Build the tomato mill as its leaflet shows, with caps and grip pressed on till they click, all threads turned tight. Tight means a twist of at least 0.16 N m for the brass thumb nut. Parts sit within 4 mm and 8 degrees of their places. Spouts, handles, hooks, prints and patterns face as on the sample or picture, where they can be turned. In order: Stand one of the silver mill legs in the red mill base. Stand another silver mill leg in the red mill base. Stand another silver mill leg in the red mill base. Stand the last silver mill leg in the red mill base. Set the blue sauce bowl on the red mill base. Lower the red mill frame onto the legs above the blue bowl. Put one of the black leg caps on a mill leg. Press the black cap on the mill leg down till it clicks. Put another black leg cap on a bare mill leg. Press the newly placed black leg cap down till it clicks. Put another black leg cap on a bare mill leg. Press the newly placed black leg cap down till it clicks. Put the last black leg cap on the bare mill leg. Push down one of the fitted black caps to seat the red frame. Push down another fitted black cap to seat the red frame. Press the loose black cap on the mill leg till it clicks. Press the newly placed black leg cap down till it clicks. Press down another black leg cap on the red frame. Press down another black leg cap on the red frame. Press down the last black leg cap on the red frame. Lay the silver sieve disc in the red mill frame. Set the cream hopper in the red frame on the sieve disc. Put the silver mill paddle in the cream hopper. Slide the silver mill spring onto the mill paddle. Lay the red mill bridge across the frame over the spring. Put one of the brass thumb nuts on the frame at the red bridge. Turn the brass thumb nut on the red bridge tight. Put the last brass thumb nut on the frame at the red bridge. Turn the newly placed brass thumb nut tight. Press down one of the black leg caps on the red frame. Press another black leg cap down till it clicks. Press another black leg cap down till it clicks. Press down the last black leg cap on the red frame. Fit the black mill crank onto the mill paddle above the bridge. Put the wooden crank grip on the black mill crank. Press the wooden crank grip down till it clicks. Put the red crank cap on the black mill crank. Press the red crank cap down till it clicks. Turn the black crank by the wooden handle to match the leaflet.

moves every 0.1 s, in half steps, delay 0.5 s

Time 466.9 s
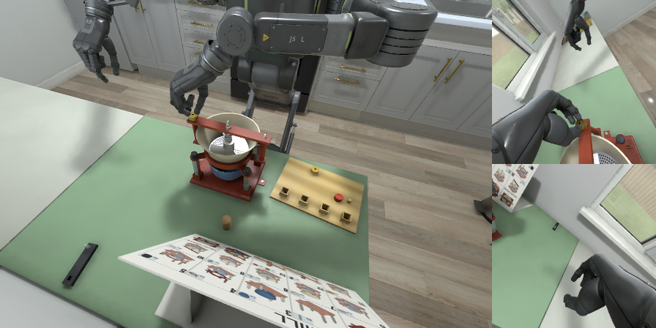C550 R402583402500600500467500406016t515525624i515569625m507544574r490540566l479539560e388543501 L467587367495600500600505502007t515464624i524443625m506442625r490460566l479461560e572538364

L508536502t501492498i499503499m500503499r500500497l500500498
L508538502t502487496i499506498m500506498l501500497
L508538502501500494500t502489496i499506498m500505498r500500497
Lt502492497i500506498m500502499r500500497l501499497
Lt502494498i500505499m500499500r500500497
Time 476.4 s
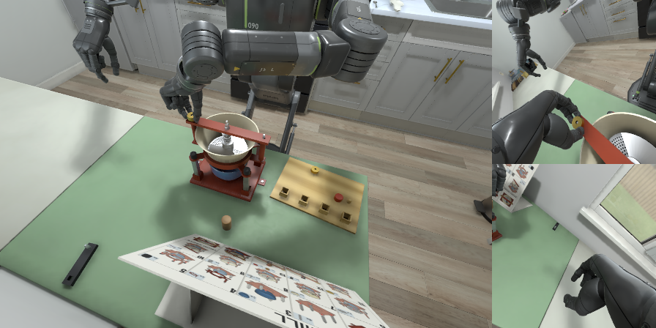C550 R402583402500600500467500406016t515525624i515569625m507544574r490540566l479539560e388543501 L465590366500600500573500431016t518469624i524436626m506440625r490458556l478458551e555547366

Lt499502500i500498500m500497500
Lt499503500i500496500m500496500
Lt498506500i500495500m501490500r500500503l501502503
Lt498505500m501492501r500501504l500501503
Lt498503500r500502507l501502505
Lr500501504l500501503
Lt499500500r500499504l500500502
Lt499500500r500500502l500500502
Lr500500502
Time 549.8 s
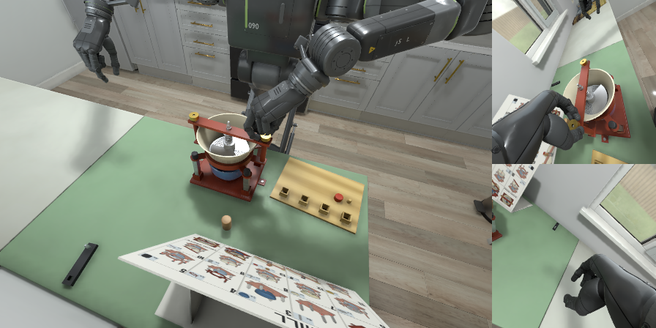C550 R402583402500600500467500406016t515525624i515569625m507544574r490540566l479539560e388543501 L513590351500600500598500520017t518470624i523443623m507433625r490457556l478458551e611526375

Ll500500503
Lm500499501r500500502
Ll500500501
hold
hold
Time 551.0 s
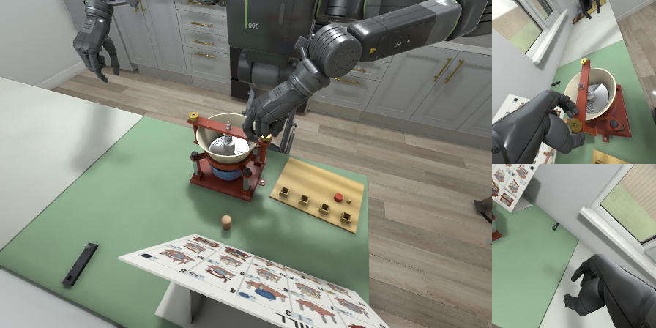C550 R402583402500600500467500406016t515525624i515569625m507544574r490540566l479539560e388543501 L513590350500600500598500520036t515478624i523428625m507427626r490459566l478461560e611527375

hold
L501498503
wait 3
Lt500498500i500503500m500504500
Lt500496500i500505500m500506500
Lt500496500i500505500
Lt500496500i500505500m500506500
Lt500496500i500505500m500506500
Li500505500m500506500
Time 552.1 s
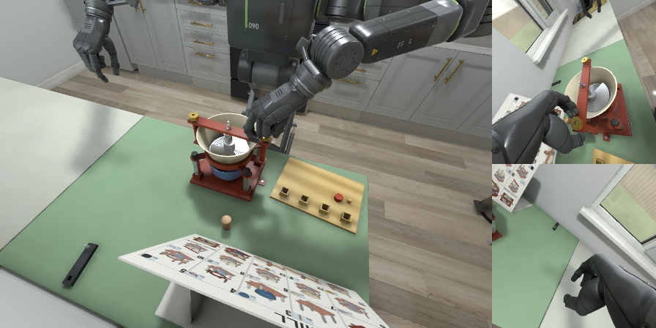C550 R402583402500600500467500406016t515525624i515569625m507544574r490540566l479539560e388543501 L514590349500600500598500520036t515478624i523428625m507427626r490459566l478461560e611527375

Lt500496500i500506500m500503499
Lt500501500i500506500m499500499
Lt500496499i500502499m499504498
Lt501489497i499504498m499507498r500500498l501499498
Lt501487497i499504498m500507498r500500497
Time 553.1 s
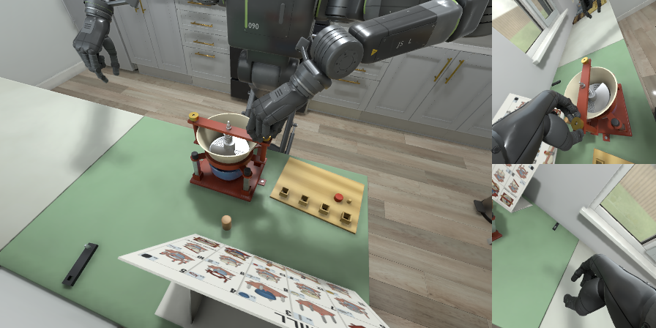C550 R402583402500600500467500406016t515525624i515569625m507544574r490540566l479539560e388543501 L514590349500600500598500520019t515472624i524438625m506438625r490459565l479461559e611527375

L503498499500534500500t500487496m500507497l500500498
L502498501500524500500t499486496i499507498r500499497l500499498
L502498501t498484495i499508497m499507497r500499497l500499498
Lt497484495i499509497m499508497l500499498
Lr500499498l500499498
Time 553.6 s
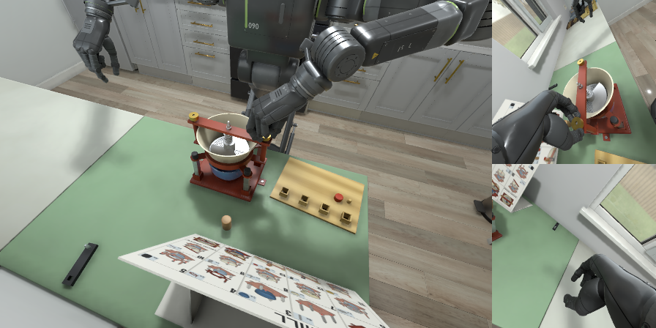C550 R402583402500600500467500406016t515525624i515569625m507544574r490540566l479539560e388543501 L514590350500600500600500509018t517471624i524438625m506439625r490459561l479460555e611529374

Lt496484495
L502498501500506500500t498474490i497514495m500512494r500499500l500499500
L502498501500516500500t500462482i496520492m500518490
L502498501500524500500t500461481
L502498501500526500500i497521492m499519491r500499499
L502498501500526500500t503469487i498518493m496513494l500500499e485504493
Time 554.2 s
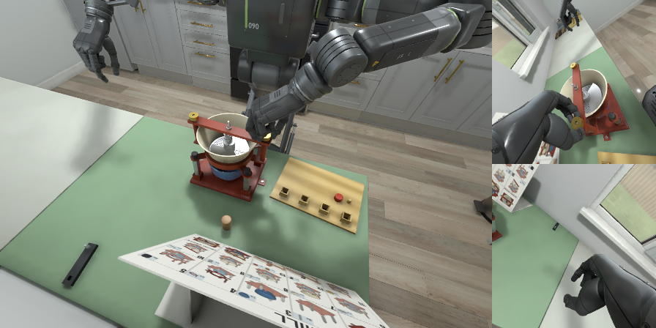C550 R402583402500600500467500406016t515525624i515569625m507544574r490540566l479539560e388543501 L514590349500600500600500496017t518471624i524438625m505440625r490458556l478459551e610532373

Re500498500 L502498504500526500500t504470487
L504498505500522500500t504466484i497520492m495514493
Lt505462481i496522491m498515492l501500500
Lm499513493
Li496525490m500509496
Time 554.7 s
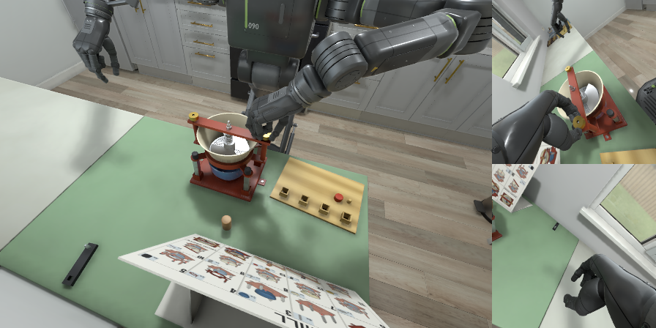C550 R402583402500600500467500406016t515525624i515569625m507544574r490540566l479539560e388543501 L513591349500600500598500481014t514469623i523438625m510442624r490457556l478458552e608534372

Li497528488m501499501
Lm501497503
hold
Lt501482493i499516495m500499501
Lt500501500i501500500m500500499
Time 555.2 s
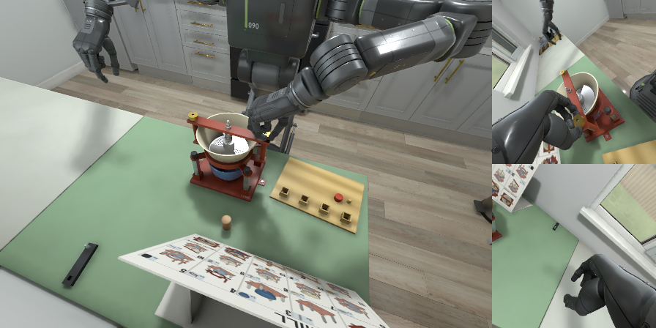C550 R402583402500600500467500406016t515525624i515569625m507544574r490540566l479539560e388543501 L514590349500600500595500470007t515466623i523434626m505454619r490457556l478458551e606535371

Li501499500m500499500
Lt499501500i501499500m500498500
Lt499501500i501498500m500497501
Lt499502500i501498500m500496501
Lt499509500i501493499m500481504r500502504l500501503
Lt499510501i500491499m500473506
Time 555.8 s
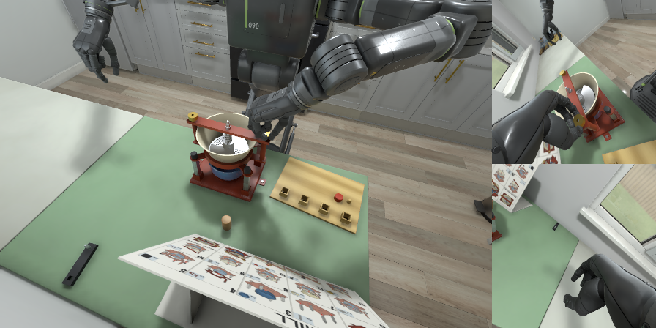C550 R402583402500600500467500406016t515525624i515569625m507544574r490540566l479539560e388543501 L514590349500600500595500470009t517467623i523434626m505453619r490457556l478458551e606535371

Li500493499m501470506r500502507l501502506
Lt500503501i499500500m502478504l500501504
Li500504500m501497501l500500503
Lm500505500r500500502l500500502
Lm500508500r500500502
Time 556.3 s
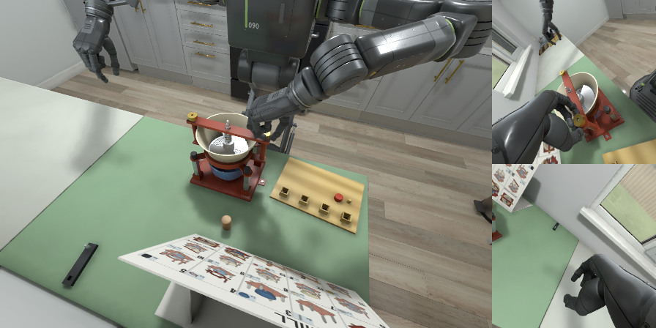C550 R402583402500600500467500406016t515525624i515569625m507544574r490540566l479539560e388543501 L514590349500600500595500470021t515473623i524428626m505446620r490458557l478459552e606535371

hold
Lr500500502l500500501
hold
hold
L501498505500490500500l501501501
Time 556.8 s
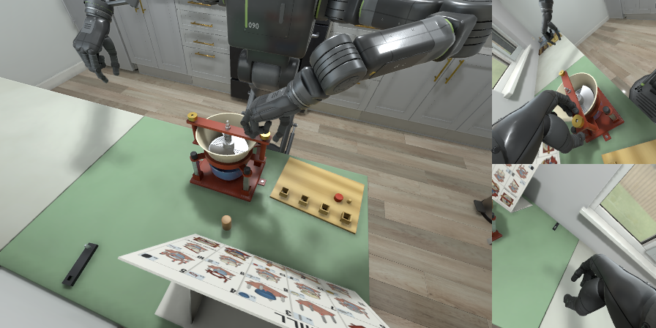C550 R402583402500600500467500406016t515525624i515569625m507544574r490540566l479539560e388543501 L514590350500600500595500470037t515479624i524427625m506425625r490459564l478460558e606535371

L501496510500474500500
L501496510500450500500e526470515
L501498505500430500500e524444522
L501498503499422502500
L501496503499424502500
L501498503500426500500
L502500501500424500500e497490501
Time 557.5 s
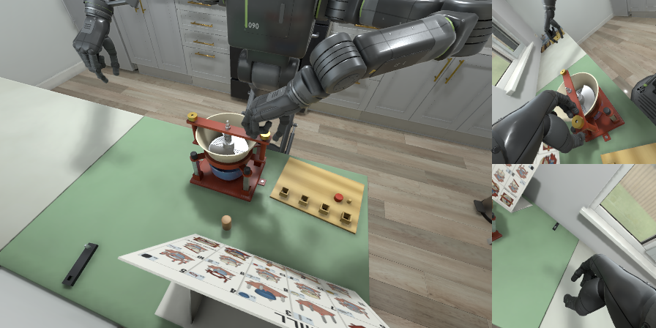C550 R402583402500600500467500406016t515525624i515569625m507544574r490540566l479539560e388543501 L514590350500600500597500476036t515478625i524427625m506428625r490459566l479461559e607534371

L500498500500418500500e496530488
L501498498499412502500e485548479
L502498497499404502500
L501498498499400502500
L501496498499428502500
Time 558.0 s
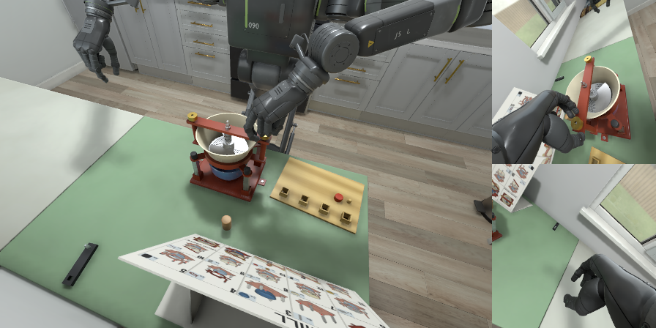C550 R402583402500600500467500406016t515525624i515569625m507544574r490540566l479539560e388543501 L514590351500600500594500535036t515478625i524427625m506428625r490460566l479461560e610521376

L500498500500466500500
hold
hold
hold
hold
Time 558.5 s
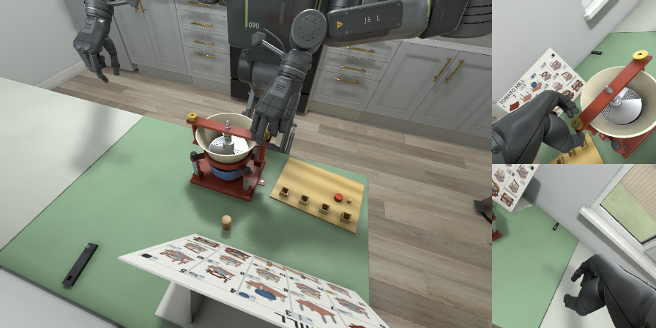C550 R402583402500600500467500406016t515525624i515569625m507544574r490540566l479539560e388543501 L514590351500600500546500589036t515478625i524427625m506428625r490460566l479461560e603527371

Lt500495500i500505500m500505500
L502500501
Lt500495500i500505500m500505500
Lt500495500i500505500m500505500
Lt500495500i500505500m500505500
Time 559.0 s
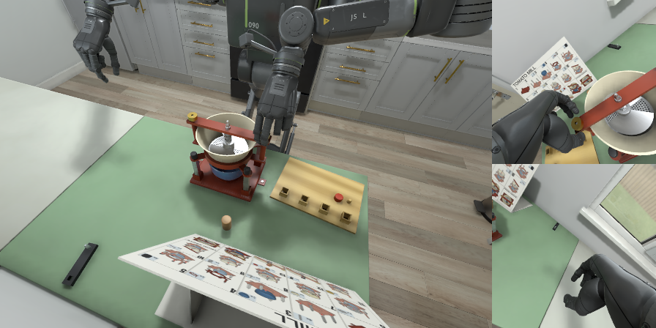C550 R402583402500600500467500406016t515525624i515569625m507544574r490540566l479539560e388543501 L514590351500600500532500595036t515478625i524427625m507428625r490460566l479461560e600526370

Lt500495500i500505500m500505500
Lt500500499i500505500m500506500
Lt500496499i500502499m500502499
Lt501489497i499504499m500504498r500500498l500499498
Lt502482495i499506498m499506497r500500497l500500497
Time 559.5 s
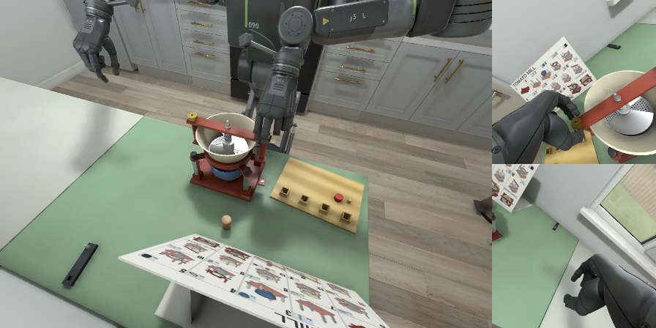C550 R402583402500600500467500406016t515525624i515569625m507544574r490540566l479539560e388543501 L513590351500600500532500595024t515473625i524433625m506433625r490460566l479461560e600526370

Lt502482495i498507498m499507497
Lt501482494i498509497m499509496r500500497l501500497
L503498499500508500500t501483495r500500497
L503498499500524500500t501486496i499508498m500507497l501499498
L504498500500538500500t501489497i499506498m501506498r500500497l500500498
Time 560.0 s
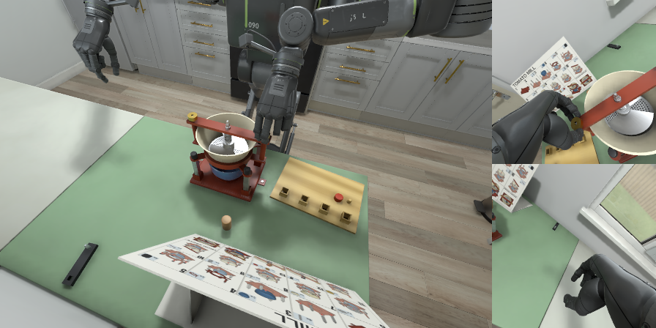C550 R402583402500600500467500406016t515525624i515569625m507544574r490540566l479539560e388543501 L513590351500600500532500595019t515471624i524437625m507437626r490459565l479461559e600526370

L505498499500546500500l500500498e536502514
L503498499500540500500t499487496i499507498r499500497l500500498
Lt497486496i499508498m500506498l500499498
L502498501499508502500t496484495i499509497m500507497r500499498
Lt495483495
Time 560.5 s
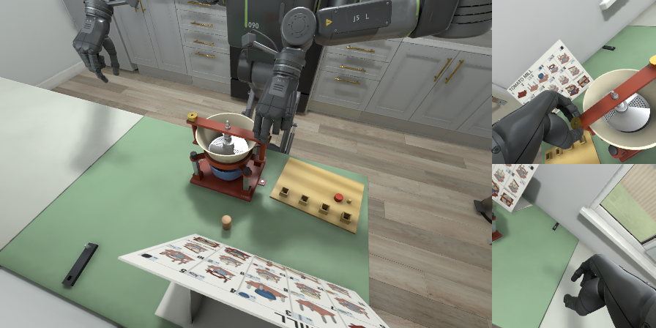C550 R402583402500600500467500406016t515525624i515569625m507544574r490540566l479539560e388543501 L513591351500600500541500591017t516469624i524437625m505438625r491460561l479460555e601527370

Lr500499499l500499499
Lt495480493i498510497m500509496r499499499
L502498501500508500500t497468486i497516494m499515493r499498499l500499500
L502498501500518500500t499461480i497520492m499519490
L503498499500524500500
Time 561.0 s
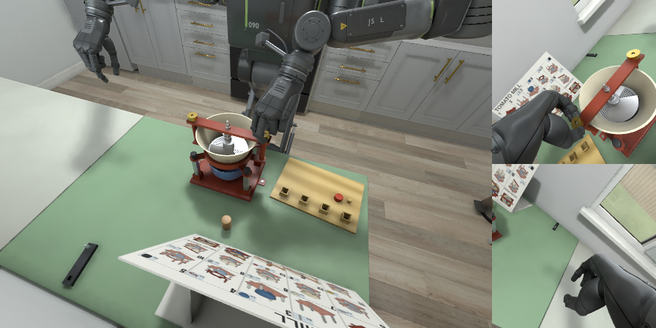C550 R402583402500600500467500406016t515525624i515569625m507544574r490540566l479539560e388542501 L514590351500600500559500580017t519469624i524437625m506438625r490459557l479459552e607527372

L503498499500524500500i497520492m499520490
L503498499500524500500t497462480l500500499
L502498501500524500500
L503498499500518500500
Lt496464481
Li496516493m502521489
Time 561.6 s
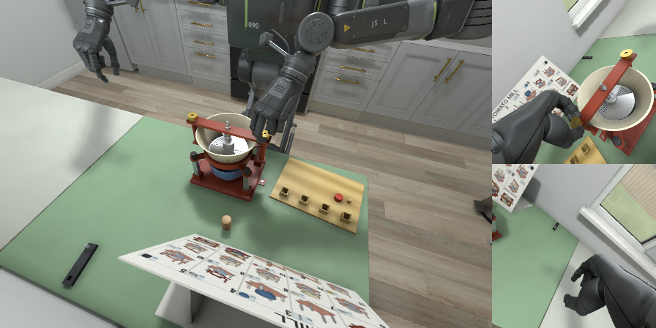C550 R402583402500600500467500406016t515525624i515569625m507544574r490540566l479539560e388542501 L514591351500600500566500575014t519468624i525438625m507438625r490457556l478458551e608528373

hold
hold
Lt496479492i497509497m500513495
Lt500498500i500501500m498502500
Lt500501500i500499500m498500500
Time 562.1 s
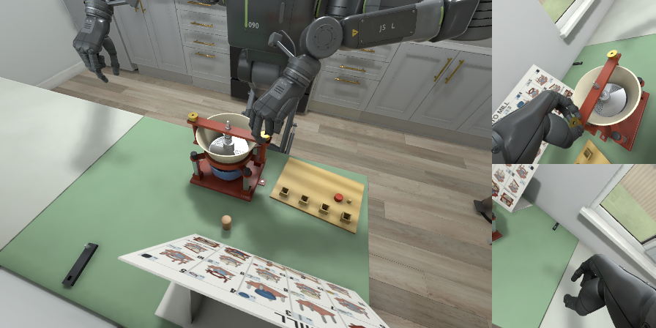C550 R402583402500600500467500406016t515525624i515569625m507544574r490540566l479539560e388542501 L513591351500600499577500563012t519466623i525441624m503438625r490457556l478458551e610529374

Li500499500m499499500
Lt500501499i500498499m500498499
Lt500502499i500498499m500498499
Lt498509500i500491500m500492499r500501502l500501501
L502498501t497511501i499488501m501492500r500500504l501502505
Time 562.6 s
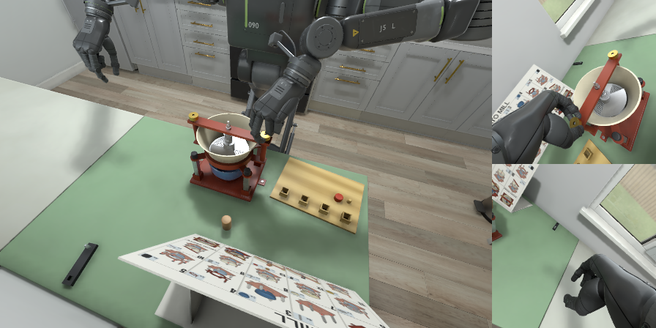C550 R402583402500600500467500406016t515525624i515569625m507544574r490540566l479539560e388542501 L513590351500600499577500564014t519467624i525440625m505436626r490457556l478458551e610529374

Lt497507501i498490501m502495500r500501504l501501504
Li498496500r501503504l501501506
Lt498500500i499501500r500502504
Lr500501504l500501504
Lr500499503l500500502
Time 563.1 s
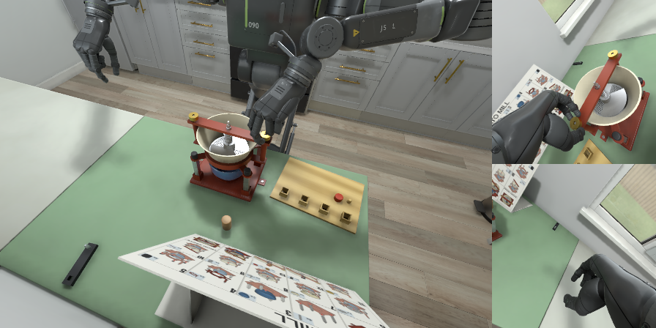C550 R402583402500600500467500406016t515525624i515569625m507544574r490540566l479539560e388542501 L514590351500600500577500564026t518473624i526434624m504431625r490458557l478459551e610529374

Lr500500502
Lr500500502l501500501
hold
L502498497
L503498495
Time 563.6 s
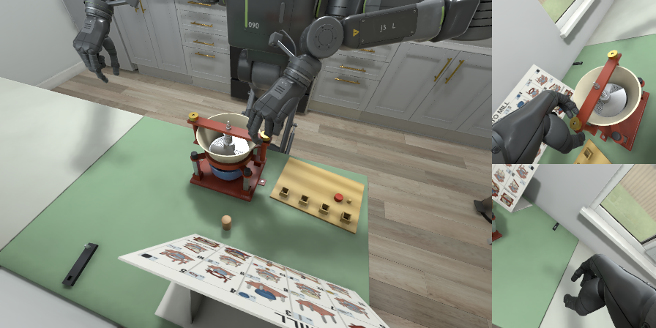C550 R402583402500600500467500406016t515525624i515569625m507544574r490540566l479539560e388542501 L514590351500600500577500564036t515479624i524428625m506428625r490460564l478461558e610528374

hold
hold
L503500499
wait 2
Lt500495500i500504500m500504500
hold
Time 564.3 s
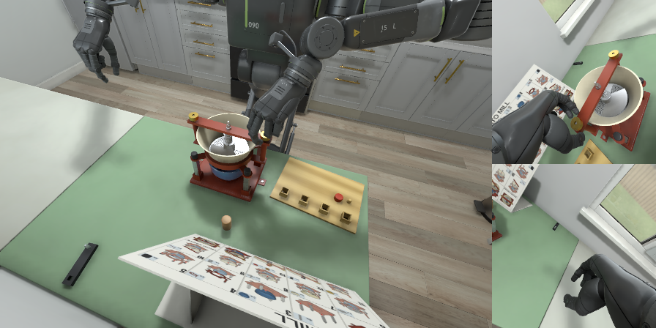C550 R402583402500600500467500406016t515525624i515569625m507544574r490540566l479539560e388542501 L514590350500600500577500564035t515479624i524429625m506428625r490460566l479461560e610529374

Li500504500m500504500
Lt500496500i500504500m500504500
Lt500496500i500504500m500504500
Lt500496500i500504500m500504500
Lt500499500i500504500m500504500
Lt500501500i500499500m500504500
Li500499500m500505500
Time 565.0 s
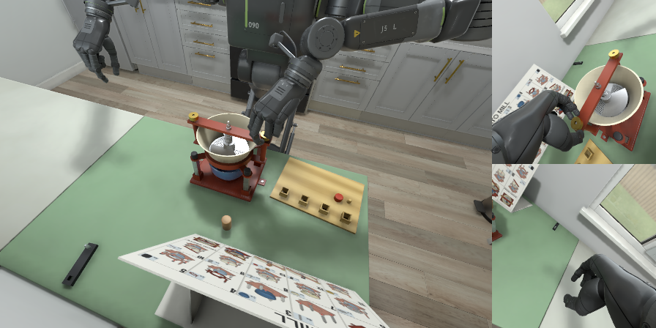C550 R402583402500600500467500406016t515525624i515569625m507544574r490540566l479539560e388542501 L514591350500600500577500564027t515474624i524433625m506432625r490460566l479461560e610529374

Lt500499500i500501500m501500500
Lt501486497i499507499m500504498r500500499l500500499
L502498501t502477493i498511497m500508496r500500497l500500497
Lt502477492i498511496m499510495
Lt503475491i498513496m499511495r500500497
Lt504472489i498515495m499513494r500500497l501499497
hold
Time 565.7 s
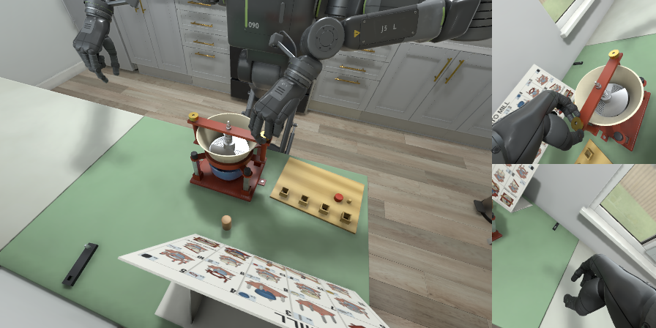C550 R402583402500600500467500406016t515525624i515569625m507544574r490540566l479539560e388542501 L514590350500600500577500564021t515473625i524435625m506438626r490460566l479461560e610529374

Lt504471488i498516494m500514494r500500497
Lr500500497l500500498
hold
Lt505470487i497516494r500499497l500500498
L502498501500508500500
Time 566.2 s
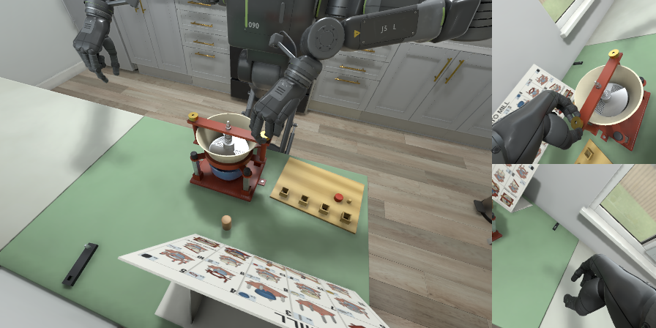C550 R402583402500600500467500406016t515525624i515569625m507544574r490540566l479539560e388542501 L514591350500600500577500564016t514469624i524437625m505439625r490460562l479461556e610529374

L501498503500516500500t505468486i496517493m499515493l500499498
L501498503502522501500i496518493r499499499
L498498503502522501500
L501498503500522500500r500499499l500499499
L500498504500522500500
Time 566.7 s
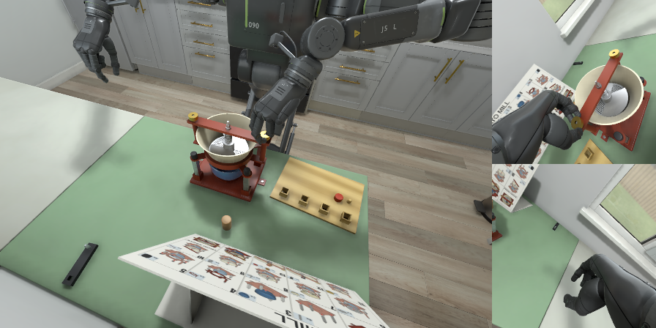C550 R402583402500600500467500406016t515525624i515569625m507544574r490540566l479539560e388542501 L514591350500600500577500563015t515469624i525438625m506439625r490459558l479460553e611529374

L501498503500516500500t502464483i497521492m500514493r500498499e499496502
Lt502460480i497523491m500515492
Lt502460479i497523490
L501498503t501460479
Lt501463482i493519492
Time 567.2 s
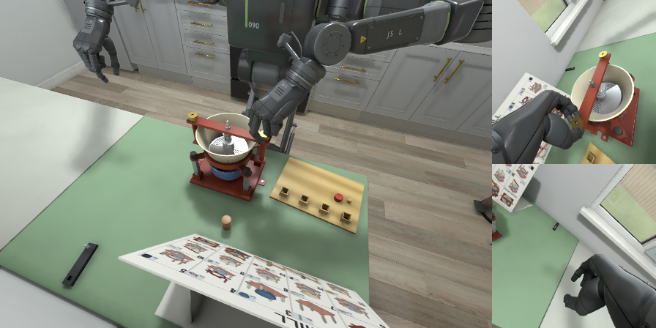C550 R402583402500600500467500406016t515525624i515569625m507544574r490540566l479539560e388542501 L514591350500600500587500549015t517469624i524437625m505441624r490458556l478458551e612529374

Lt500469486i493515494m500514493
L502496501500506500500t501465483i493517493m500516492
L502496501500514500500t501470487i496516494m500514494
L502498501499518502500t500472488i496515494m500513494
L502498501499520502500t500471487i495516493
